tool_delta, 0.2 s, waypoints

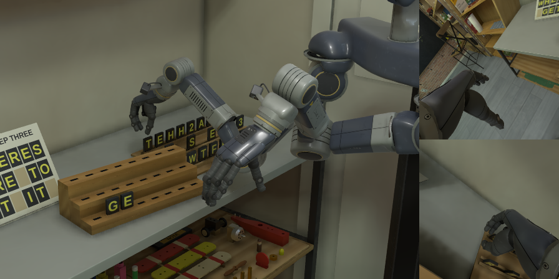R -182 711 1945, -6 100 5, -76 -7 64, 21, tips 15 29 125, 23 65 125, 6 64 125, -10 40 66, -22 39 60. L 61 582 1243, 0 100 0, 91 0 42, 96, tips 15 12 123, 21 -106 124, 4 -106 125, -13 -107 122, -28 -104 102. Base. Camera 843, 1 36 93, 100 -2 0

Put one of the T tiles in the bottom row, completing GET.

R457532507500500499499t499500500i500500500m500500500r500500500l501499499 L500500500500500500500 B500500500
